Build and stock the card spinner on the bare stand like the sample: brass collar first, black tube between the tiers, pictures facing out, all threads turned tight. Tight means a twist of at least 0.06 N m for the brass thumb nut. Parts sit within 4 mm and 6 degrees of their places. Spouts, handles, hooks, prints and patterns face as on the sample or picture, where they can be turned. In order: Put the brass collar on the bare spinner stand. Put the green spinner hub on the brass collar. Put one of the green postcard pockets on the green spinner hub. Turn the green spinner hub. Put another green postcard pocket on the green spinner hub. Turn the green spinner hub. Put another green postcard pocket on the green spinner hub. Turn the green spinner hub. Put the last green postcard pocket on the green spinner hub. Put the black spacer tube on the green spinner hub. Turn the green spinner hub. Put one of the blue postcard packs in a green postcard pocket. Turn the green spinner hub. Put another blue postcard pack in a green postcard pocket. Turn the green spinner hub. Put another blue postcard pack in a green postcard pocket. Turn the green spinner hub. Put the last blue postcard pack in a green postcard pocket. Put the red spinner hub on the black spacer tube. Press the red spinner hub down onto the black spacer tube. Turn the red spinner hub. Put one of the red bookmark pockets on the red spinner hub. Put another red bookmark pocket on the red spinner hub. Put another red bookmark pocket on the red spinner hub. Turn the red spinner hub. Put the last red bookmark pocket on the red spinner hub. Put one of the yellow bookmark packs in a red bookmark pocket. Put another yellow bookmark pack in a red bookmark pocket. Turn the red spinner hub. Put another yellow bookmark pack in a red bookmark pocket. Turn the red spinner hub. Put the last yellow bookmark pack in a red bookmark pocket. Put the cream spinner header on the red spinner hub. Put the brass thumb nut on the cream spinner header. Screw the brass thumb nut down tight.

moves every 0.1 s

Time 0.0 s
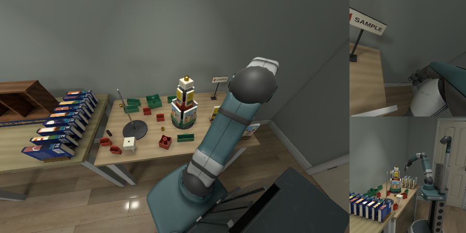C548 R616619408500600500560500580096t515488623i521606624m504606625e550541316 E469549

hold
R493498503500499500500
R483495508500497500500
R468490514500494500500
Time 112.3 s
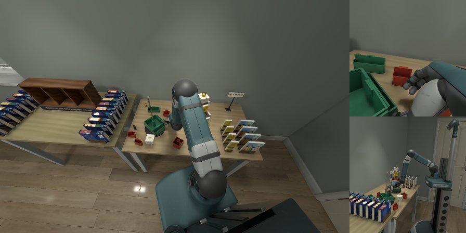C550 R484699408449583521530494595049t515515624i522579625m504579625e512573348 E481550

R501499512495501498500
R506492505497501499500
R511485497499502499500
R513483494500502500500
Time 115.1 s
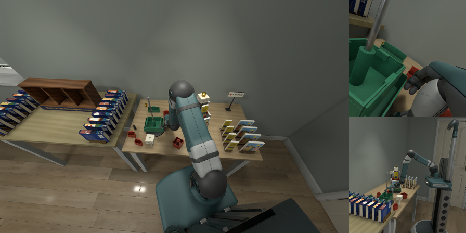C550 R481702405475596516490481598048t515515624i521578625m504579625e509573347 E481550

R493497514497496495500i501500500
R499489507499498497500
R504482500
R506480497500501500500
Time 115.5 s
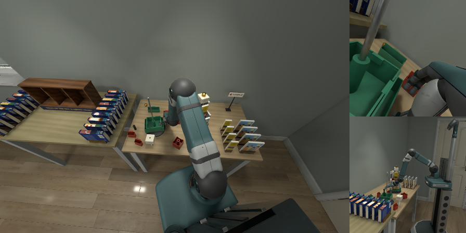C550 R481697407478597514487483598048t515515624i521578625m504579625e509570345 E481550

R505483498
R502491499
hold
R500499500
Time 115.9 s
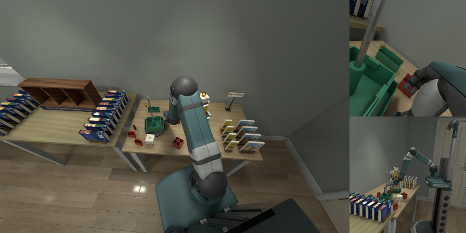C550 R482694407478597514487483598048t515515624i521578625m504579625e511566343 E481550

hold
R501500501t500506500i500494500m500494500
R504499510501502501500t500512500i500488500m500488500
R508498521502504502500t500512500m500489500
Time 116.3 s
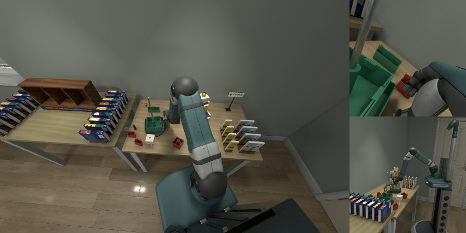C550 R483693409478596515489482598032t515523625i522570626m504570625e511566343 E481550

R509496537503507504500t500504499i500498499m500499499
R507494550504508506500t500502500i500498500m500497500
R496491557505506507500t500502499i500497500m500498500
R484491557505504507500t500508498i499493499m500496499
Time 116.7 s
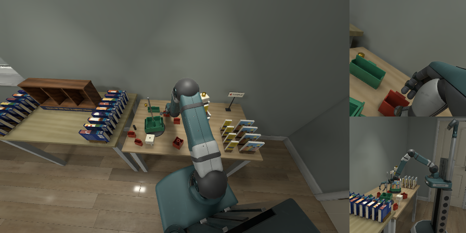C550 R482690430472593523500476597024t515527624i521566625m504567625e513572347 E481550

R471491551506502508500t500502500i500499500m501500500
R462494543506500508500t500504500i500498500m500499500
R459498532505499507500t500498501i500501501m500501501
R461502521505498507500t500498501i500502501m500500501
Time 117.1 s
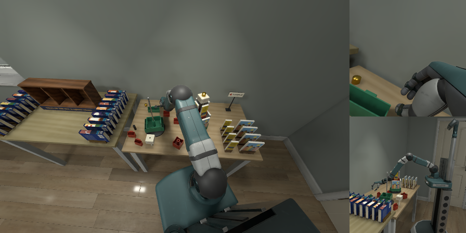C550 R467688447462588529503470595020t515530624i521564625m504566625e508583352 E481550

R470504511504499505500i500502500
R480505505503499504500
R490503502t500499500
hold
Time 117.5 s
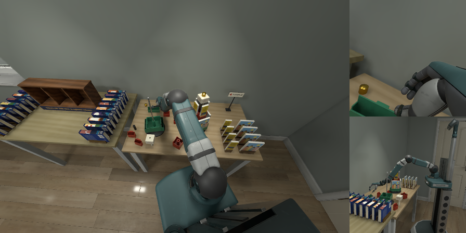C550 R459690449458585531503467594023t515528624i521565625m504566626e505589353 E481550

hold
hold
hold
R493504502497499499500
R486507505495499499500
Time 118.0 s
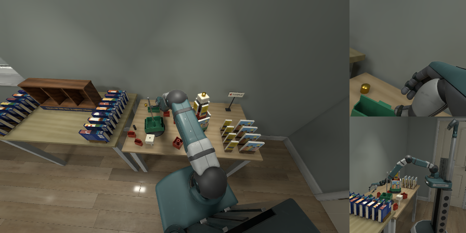C550 R457691450458586529502470595023t515528624i521565625m504566626e504590353 E481550

R480510507493498498500
R480511507493498498500
R484514505494498498500
R489517503496499499500
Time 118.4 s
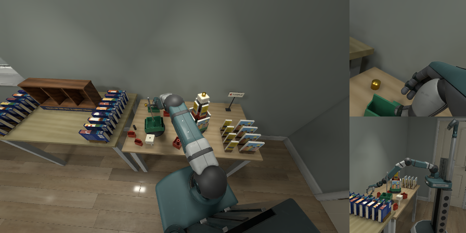C550 R450696452460590519499478598023t515528624i521565625m504566626e501597353 E481550

R495517501
R499514500
R500508500500500500500
hold
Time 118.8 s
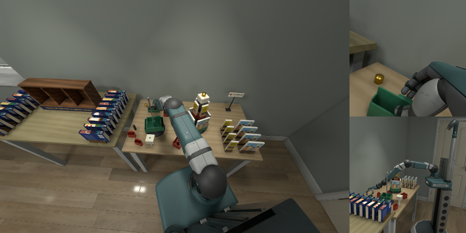C550 R449702452460590518499480598023t515528624i521565625m504566626e500602354 E481550

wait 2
Rt500505500i500496500m500494500
hold
Rt500505500i500495500m500494499
Rt500505500i500495500m500494499
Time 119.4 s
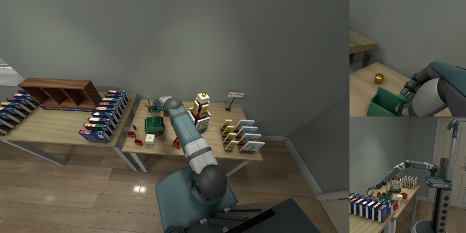C550 R449701452460590518499479598014t515532624i521561625m504560626e500603354 E481550

Rt500504500i500495500m500494500
Rt500505500i500495500
Rt500501500i500498500m500499500
Rt500506498i500497499m500499499
